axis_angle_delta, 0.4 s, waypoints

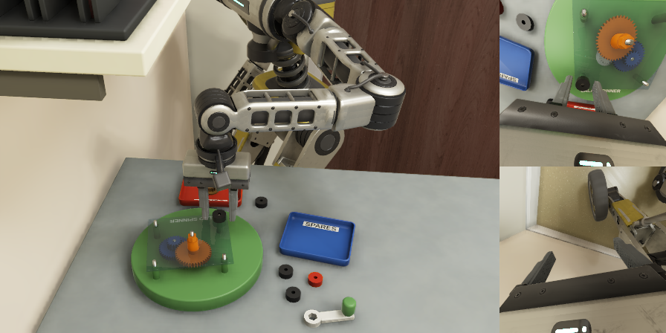R 42 -272 459, 0 0 -100, 0 100 0, 110. L 377 464 915, 0 0 -100, 85 -52 0, 38. Base. Camera 660 1136 1532, -37 -73 -58, -89 45 0

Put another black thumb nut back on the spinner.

right position: 0.0 0.0 0.0
left position: 0.0 0.0 1.1; rotation: -0.63 0.36 0.69 0.7; gripper: 3.8
